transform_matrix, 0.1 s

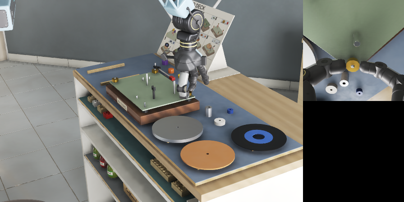R 749 -144 75, 0 0 -100, 59 80 0, 23, tips 0 -26 157, 30 117 163, 0 21 158, -30 118 162. Base. Camera 290 -1661 795, 19 89 -42, 97 -22 -4
matrix: -0.804 0.595 -0.003 0.749 0.595 0.804 -0.003 -0.144 0.001 -0.005 -1.000 0.075; gripper: 0.023; thumb: 0.000 -0.026 0.157; index: 0.030 0.117 0.163; middle: 0.000 0.021 0.158; ring: -0.030 0.118 0.162
base: 0.000 0.000 0.000

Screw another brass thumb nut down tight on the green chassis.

matrix: -0.910 0.416 -0.002 0.749 0.416 0.910 -0.002 -0.144 0.001 -0.003 -1.000 0.074; gripper: 0.018; thumb: 0.000 -0.022 0.156; index: 0.030 0.125 0.157; middle: 0.000 0.017 0.158; ring: -0.030 0.124 0.157
